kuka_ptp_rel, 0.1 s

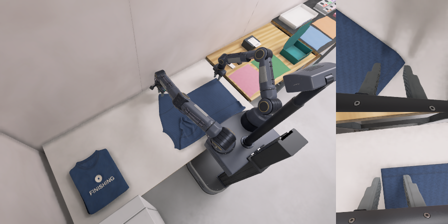R joints 17 59 11 76 -39 52 -75, 556 -281 33, -5 0 -100, -100 0 5, 36. L joints 9 82 23 28 -44 77 -83, 681 232 41, -5 0 -100, 100 0 -5, 36. Torso joints 574. Base. Camera -42 714 1355, 37 -29 -88, -56 -83 4

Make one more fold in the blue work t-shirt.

R: PTP_REL {A1 0.07, A2 0.56, A3 -0.17, A4 -0.18, A5 -0.15, A6 -0.43, A7 0.06}
L: PTP_REL {A1 -0.14, A2 1.46, A3 -0.09, A4 -1.95, A5 0.06, A6 0.09, A7 -0.71}
